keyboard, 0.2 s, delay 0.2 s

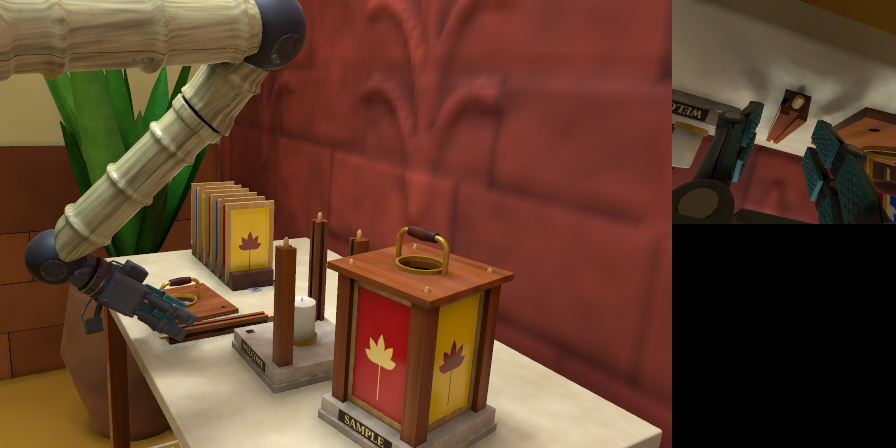R -265 430 975, 70 59 41, -51 1 86, 52. Base. Camera 1233, 1 24 97, 100 -5 0

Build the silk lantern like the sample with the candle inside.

> f1 s1
